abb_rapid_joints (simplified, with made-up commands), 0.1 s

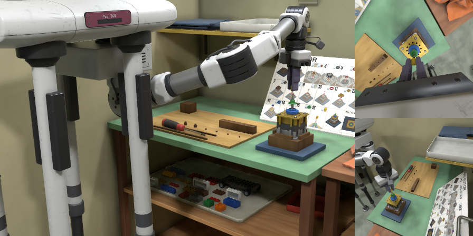R joints 83 108 -76 84 -72 105 -145, 663 -327 1001, -1 1 -100, -48 -88 0, 13. Torso joints 520. Base. Camera -696 -983 1309, 73 62 -27, 64 -77 -2
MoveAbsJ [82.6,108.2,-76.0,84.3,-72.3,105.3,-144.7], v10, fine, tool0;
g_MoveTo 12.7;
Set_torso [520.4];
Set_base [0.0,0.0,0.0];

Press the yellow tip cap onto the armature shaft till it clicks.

MoveAbsJ [82.7,108.1,-76.1,84.5,-72.4,105.2,-144.7], v20, fine, tool0;
g_MoveTo 0.5;
Set_base [-0.1,-0.2,0.0];
